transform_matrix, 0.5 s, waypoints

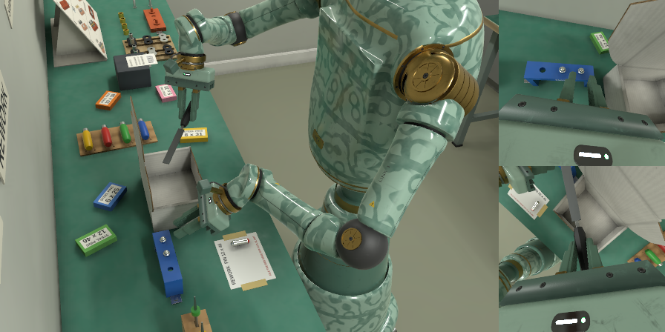R 439 -143 241, 17 28 -95, 86 -52 0, 18. L 513 91 99, 79 -14 -60, -16 -99 2, 23. Base. Camera 616 898 984, -24 -72 -65, -96 29 3
right matrix: 0.490 0.856 0.167 0.439 0.810 -0.517 0.275 -0.143 0.322 0.001 -0.947 0.241; gripper: 0.018
left matrix: 0.592 -0.162 0.790 0.513 -0.081 -0.987 -0.142 0.091 0.802 0.020 -0.597 0.099; gripper: 0.023
base: 0.000 0.000 0.000

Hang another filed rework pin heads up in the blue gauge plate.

right matrix: 0.490 0.856 0.165 0.439 0.812 -0.517 0.270 -0.144 0.317 0.002 -0.949 0.242; gripper: 0.000
left matrix: 0.971 -0.079 0.224 0.432 -0.068 -0.996 -0.057 0.094 0.227 0.040 -0.973 0.103; gripper: 0.026
base: 0.000 0.000 -0.001
